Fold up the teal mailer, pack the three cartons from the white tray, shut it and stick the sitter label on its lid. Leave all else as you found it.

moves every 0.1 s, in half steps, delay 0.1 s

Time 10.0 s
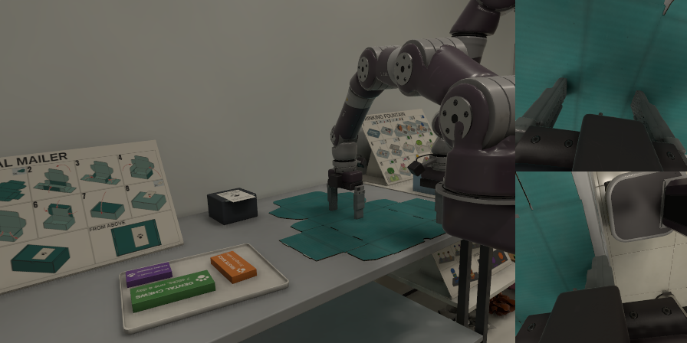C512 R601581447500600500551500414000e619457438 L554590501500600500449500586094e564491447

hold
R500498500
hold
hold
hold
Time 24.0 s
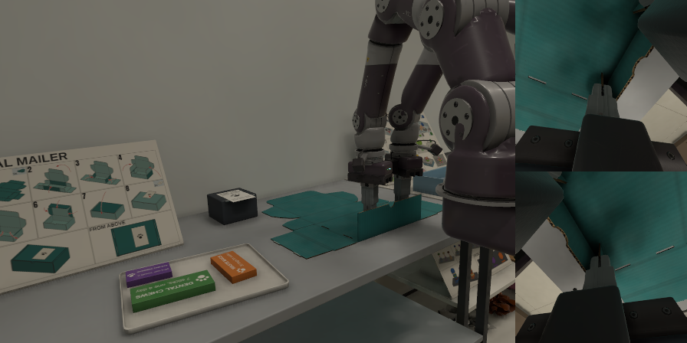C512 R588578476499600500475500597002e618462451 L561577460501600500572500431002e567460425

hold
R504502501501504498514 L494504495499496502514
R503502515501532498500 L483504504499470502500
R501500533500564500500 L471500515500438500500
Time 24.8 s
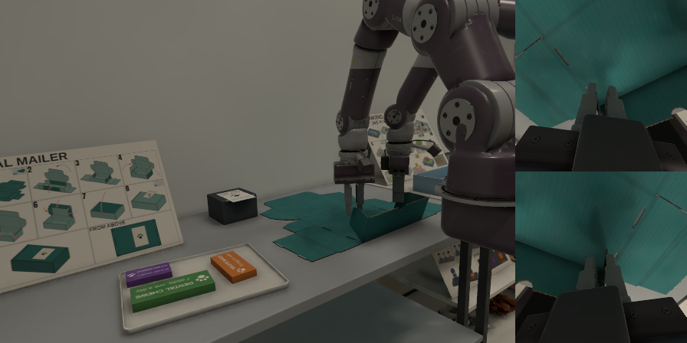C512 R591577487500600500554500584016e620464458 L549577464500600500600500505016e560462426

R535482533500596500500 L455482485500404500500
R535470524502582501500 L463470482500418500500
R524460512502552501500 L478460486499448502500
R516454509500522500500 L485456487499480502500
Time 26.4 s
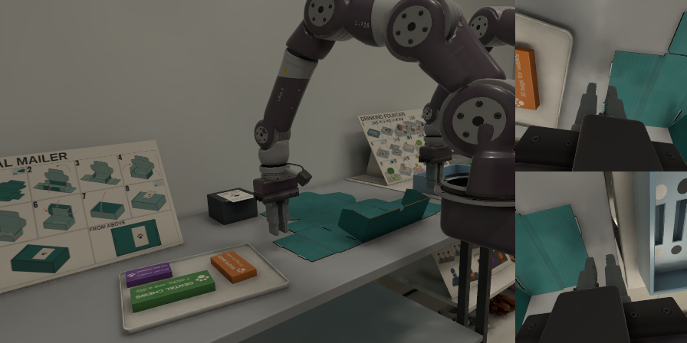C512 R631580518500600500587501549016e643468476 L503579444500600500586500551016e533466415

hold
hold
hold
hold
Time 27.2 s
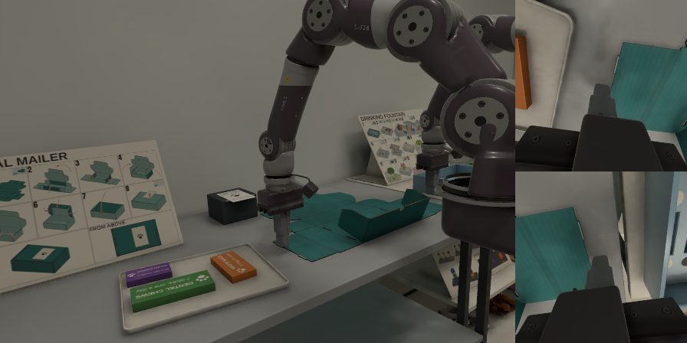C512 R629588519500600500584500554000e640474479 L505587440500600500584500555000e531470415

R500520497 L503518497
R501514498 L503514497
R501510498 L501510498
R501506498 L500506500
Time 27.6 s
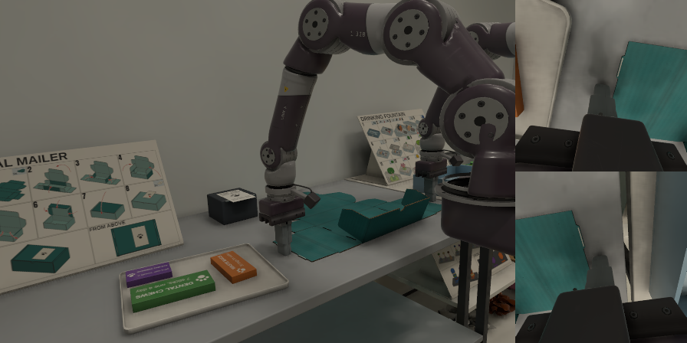C512 R629591518501600500584500554000e639476480 L505591439500600500584500555000e530472416

R501504498 L500504500
hold
hold
R494502495 L505502504
R488500492 L511500509
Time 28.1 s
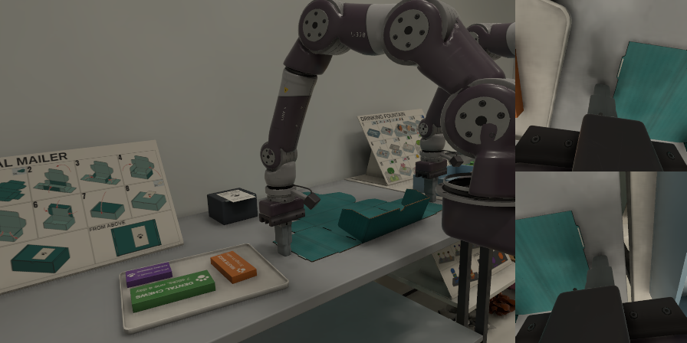C512 R628591518500600500584500554000e639476480 L505591439500600500584500555000e530472416

R483500489 L517500511
R483500489 L516500509
L512500505
R492500491 L510500503
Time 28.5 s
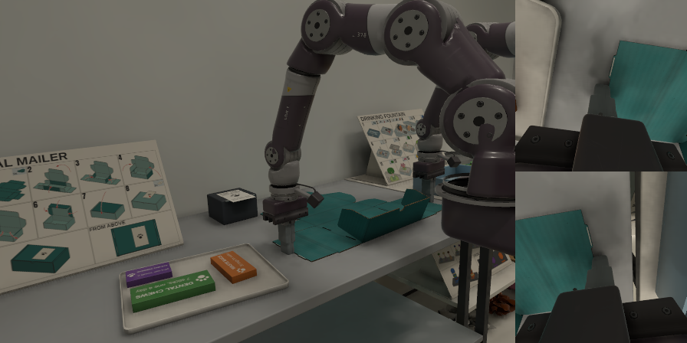C512 R626591517501600501584499554000e638476480 L507591441499600499584501555000e531472417

hold
hold
R492492491 L510494503
R492484491 L512484505
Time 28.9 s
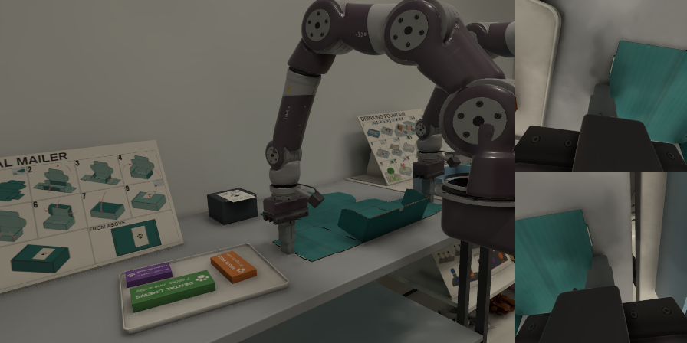C512 R626591517502600501584498554000e637475479 L507590441499600499584502555000e532472417

R491472489 L515470505
R488458487496500507500 L516458506
R482444484492500512500 L521446510506500490500
R477438481490500515500 L527436515511500483500
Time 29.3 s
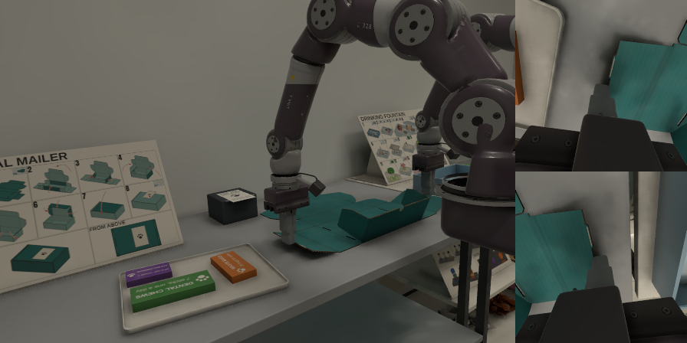C512 R625583517500600500584500554000e638471477 L508583442499600500584501555000e534468416

R470432474489500517500 L533430520513500482500
R468434476489500517500 L534434521510500485500
R494476495495500506500 L509476502505500494500
R527522518504502495500 L474522481496500505500
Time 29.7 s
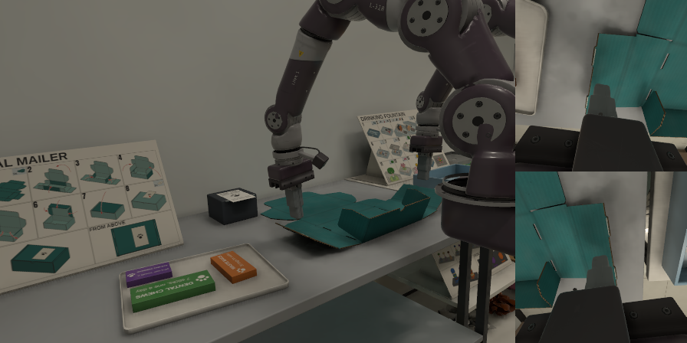C512 R620571513491599494583511554000e640463471 L514571445509599506583489555000e539459411

R545542530508502488500 L454542471491500513500
R543540536512500486500 L450540476491500516500
R497518556515500495500 L450518525500500516500
R443494573517500504500 L452494580511500515500
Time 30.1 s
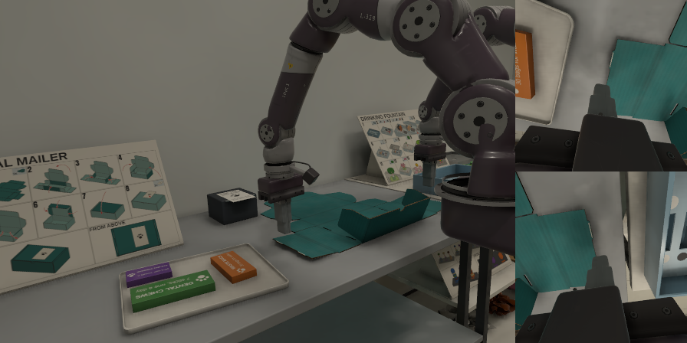C512 R625579522498600502584501554000e640469477 L503578444499600502584499555000e534465413

R412488575516500509500 L463488611515500513500
R401492563516500509500 L481492615515500510500
R397500528517500511500 L515500605515500510500
R403508491517500511500 L545508586517500511500
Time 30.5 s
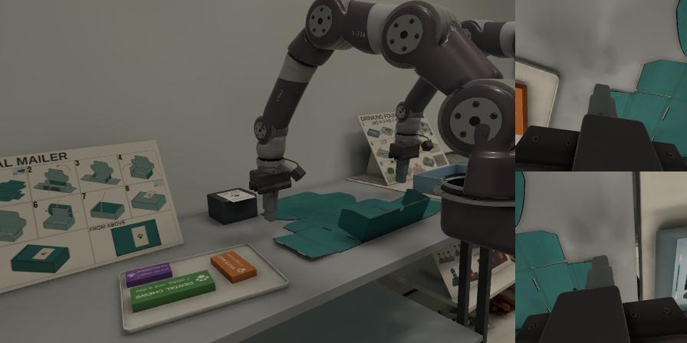C512 R605578535492599513584500554000e631475479 L499578468492599512584500555000e536471422

R440506481 L541506548512500508500
R479498490505500504500
hold
hold
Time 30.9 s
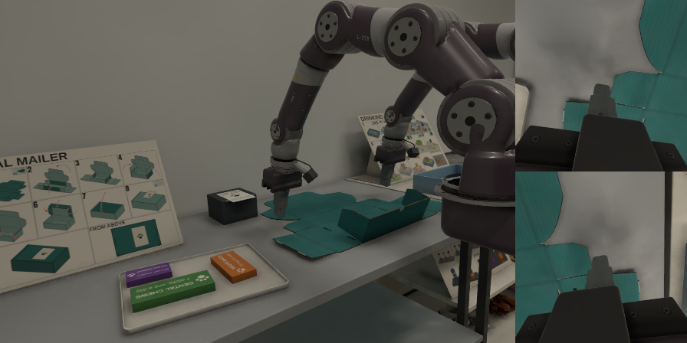C512 R597579533489598518584500554000e627475477 L505579474488598517584500555000e539471425

hold
hold
R527482486497500497500 L502482470497500497500
R558470476491500495500 L501470438492500494500
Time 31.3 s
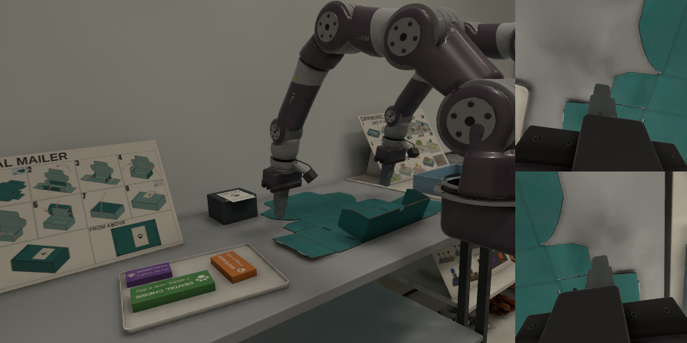C512 R598579533489598517584500554000e627475477 L505578473489598517584500555000e539471425

R581482464488500492500 L501482412488500492500
R595502460485500490500 L502502399485500490500
R599512461483500489500 L500512395483500489500
R595520460483500489500 L502518396483500489500
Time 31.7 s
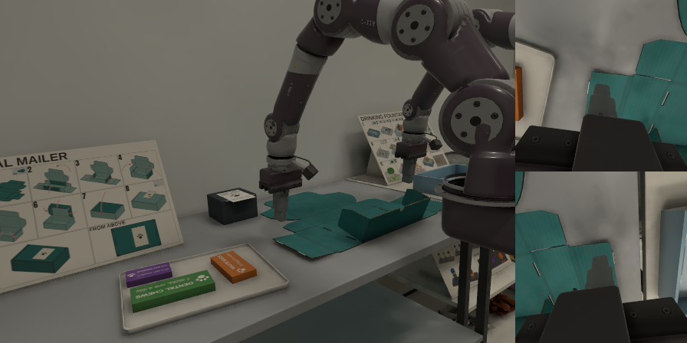C512 R618577524495600507584500554000e637468475 L504577451496600507584500555000e536465415

R571542466489500491500 L504540422488500492500
R544562477492500494500 L505560451493500496500
R520556488 L505556475494500498500
R507534495 L502536491
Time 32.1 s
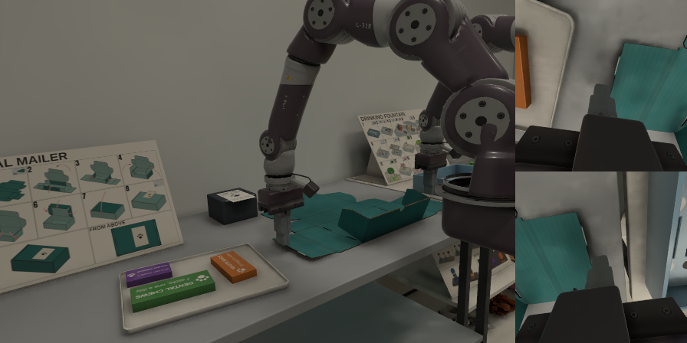C512 R629588519500600500584500554000e640474479 L505587440500600501584499555000e531470415

R503518497 L501518496
R503512497 L501512496
R501510498 L501510498
R500508500 L500506500
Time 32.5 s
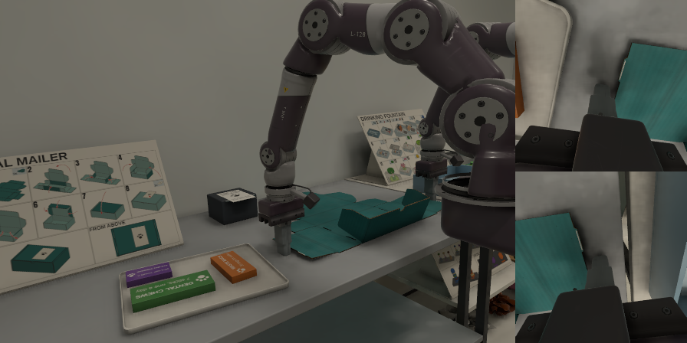C512 R629591519500600500584500554000e640476481 L505591439500600500584500555000e530473416

L500506500
R500506500
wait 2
R494504495 L507504504
R488502492 L512500508
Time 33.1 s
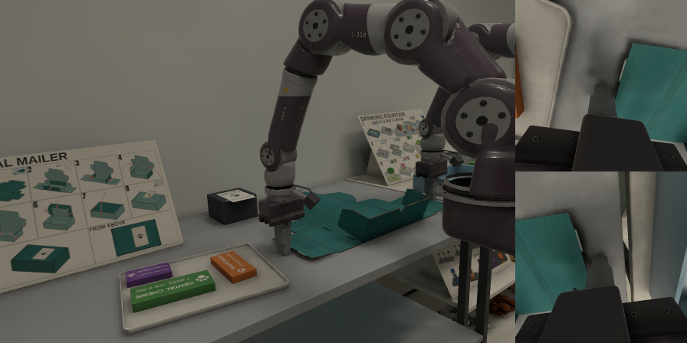C512 R629591519500600500584500554000e640476481 L505591439500600500584500555000e530473416

R483500489 L518500510
R483500489 L518500510
R489500491 L512500505
hold
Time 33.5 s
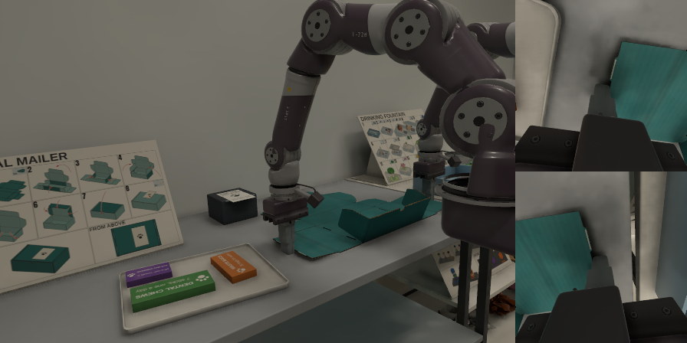C512 R626591517500600500584500554000e638476480 L507591441500600500584500555000e532472417

hold
R495494493 L506492502
R494484492 L507484504
R494470492 L509470502
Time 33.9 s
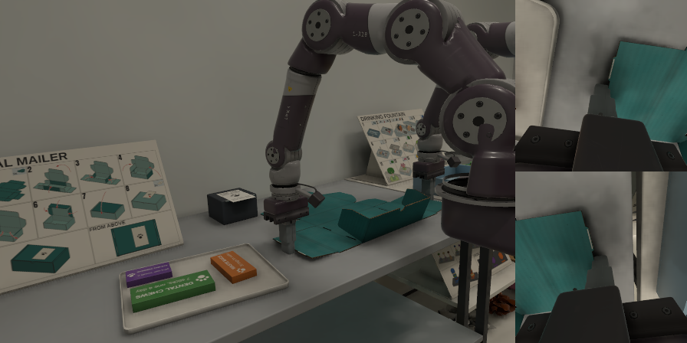C512 R626591517501600501584499554000e638475479 L507590441499600500584501555000e532472417

R492458491 L510458503
R486446488495500509500 L518446507505500491500
R480436486490500515500 L522436511509500487500
R473428479489500517500 L530430517510500485500
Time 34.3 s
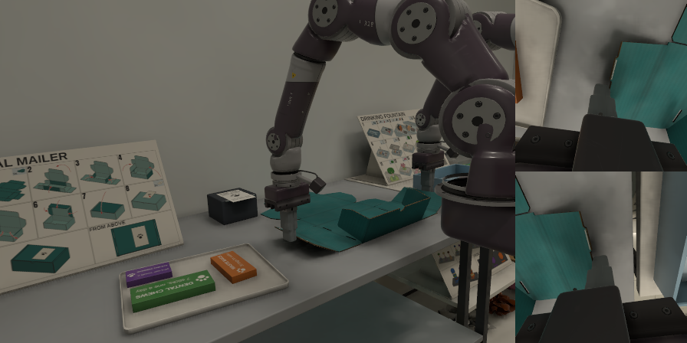C512 R624580515497600498584504554000e639467475 L510580443503600502584496555000e536463413

R470434477491500513500 L532434522510500485500
R495476496496500505500 L506476502505500494500
R527520518502500494500 L473522479496500505500
R545542530509500487500 L455542470490500512500
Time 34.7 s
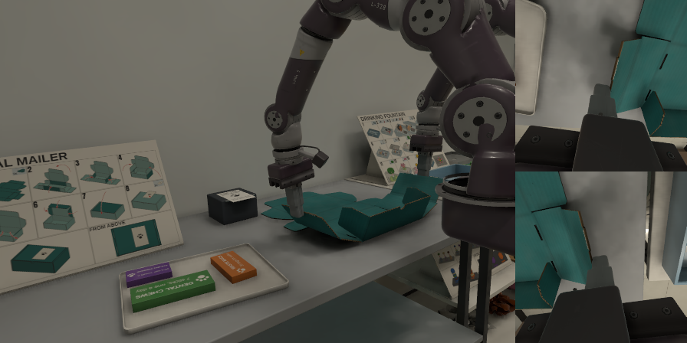C512 R620571513490599494584511554000e640463472 L513571445509599507583488554000e539459410

R543542539513500485500 L450540476490500518500
R497520556515502495500 L450520525501500517500
R443496573517502504500 L452498580511498515500
R413488578516500509500 L462490609514498512500
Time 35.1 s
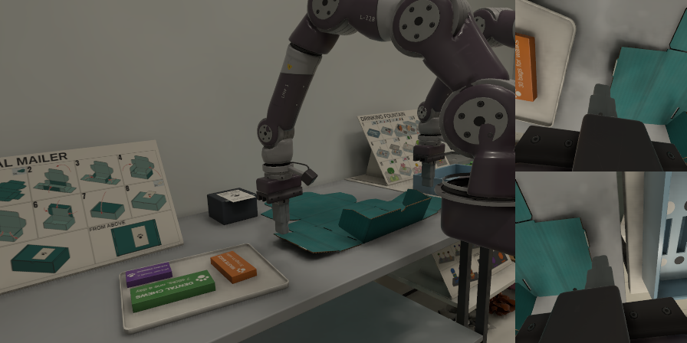C512 R624578524497600503584501554000e638470478 L502578446498600504584499555000e534466415

R400492565516500509500 L477492617515500510500
R397502525517500511500 L515502605517500511500
R403508491517500511500 L546510584517500511500
R442506482512500508500 L539506547
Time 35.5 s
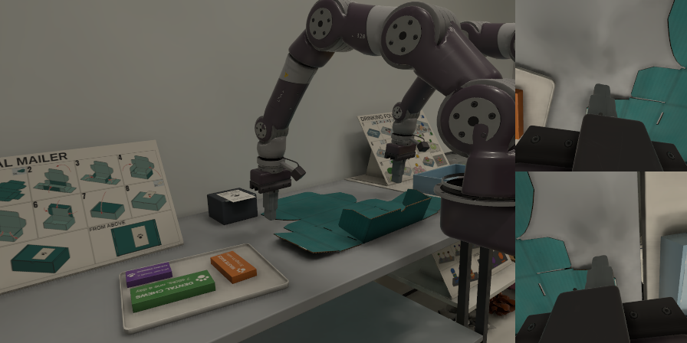C512 R605578535492599513584500553000e631475479 L499578468492599512583500555000e536471422

R479500490 L517500514
hold
hold
L501498498502500501500
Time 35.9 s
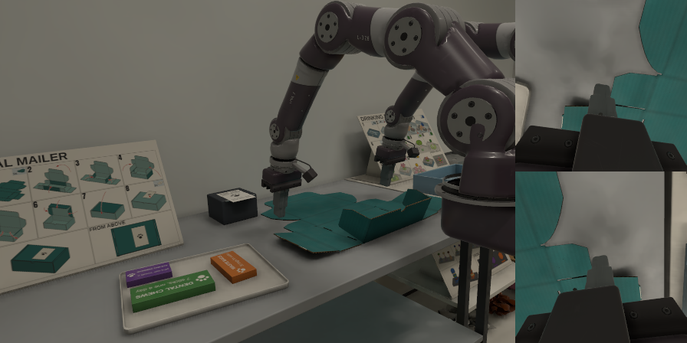C512 R597579533489598518585500553000e627475477 L504579474489598517583500555000e539472425

L501498498
hold
hold
R502498501
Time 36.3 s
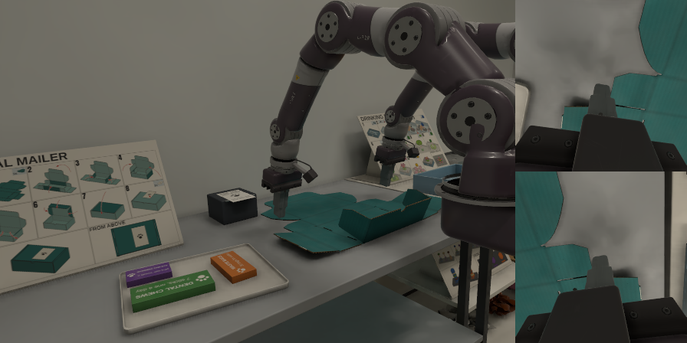C512 R597579533489598518585500553000e627475477 L504579474488598517583500555000e539471425

hold
R501498498
hold
R500512494 L504512498
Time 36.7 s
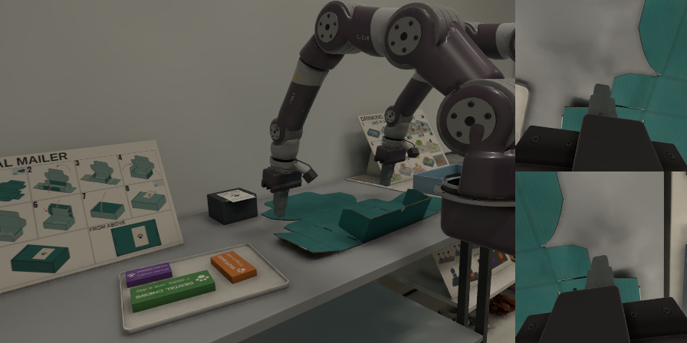C512 R597579533489598518585500553000e627475477 L504579474488598517583500555000e539471425

R497540492 L508538499
R497550492 L510548501
R500540494 L506538502
R500524497 L503524500
